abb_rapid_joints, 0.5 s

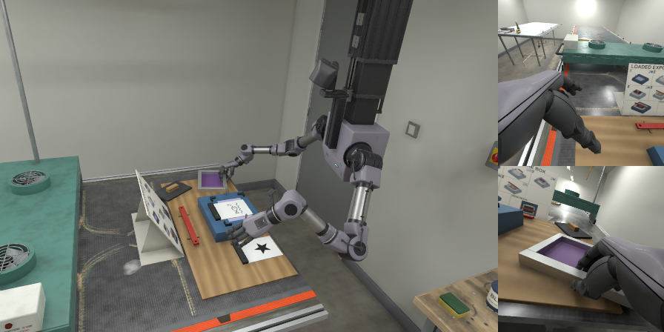R joints 14 44 58 96 -44 -43, 529 -548 29, 28 36 -89, 96 -3 29, 16, tips 16 31 124, 22 63 126, 5 62 125, -12 41 57, -27 37 54. L joints 16 38 120 38 -78 64, 558 351 308, 30 -54 -79, -87 -50 1, 96, tips 15 12 123, 26 -105 124, 5 -106 125, -16 -106 122, -40 -102 103. Torso joints 549. Base. Camera 752 1376 1095, -17 -88 -44, -99 16 7
T_ROB_R: MoveAbsJ [13.7,44.5,57.8,96.1,-44.0,-43.2], vmax, fine, tool0;
T_ROB_R: g_MoveTo 16.3;
T_ROB_R: Set_thumb [16.5,30.8,123.8];
T_ROB_R: Set_index [21.8,62.8,126.4];
T_ROB_R: Set_middle [5.0,61.5,125.5];
T_ROB_R: Set_ring [-11.6,41.1,57.0];
T_ROB_R: Set_little [-26.9,36.5,54.2];
T_ROB_L: MoveAbsJ [15.7,38.1,120.5,38.2,-78.4,63.7], vmax, fine, tool0;
T_ROB_L: g_MoveTo 96.0;
T_ROB_L: Set_thumb [15.0,12.0,123.1];
T_ROB_L: Set_index [25.9,-105.4,124.4];
T_ROB_L: Set_middle [5.0,-106.2,125.3];
T_ROB_L: Set_ring [-16.1,-106.4,121.7];
T_ROB_L: Set_little [-39.7,-102.0,103.2];
Set_torso [549.1];
Set_base [0.0,0.0,0.0];

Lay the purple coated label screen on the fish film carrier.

T_ROB_R: MoveAbsJ [9.0,48.3,65.5,100.3,-40.6,-40.3], vmax, fine, tool0;
T_ROB_R: g_MoveTo 1.5;
T_ROB_R: Set_thumb [19.1,59.7,111.7];
T_ROB_R: Set_index [19.8,43.1,118.9];
T_ROB_R: Set_middle [5.0,47.4,118.6];
T_ROB_R: Set_ring [-11.4,40.7,57.6];
T_ROB_R: Set_little [-27.1,36.4,54.2];
T_ROB_L: MoveAbsJ [15.8,37.9,120.4,38.1,-78.5,63.6], vmax, fine, tool0;
T_ROB_L: Set_thumb [15.0,11.9,123.1];
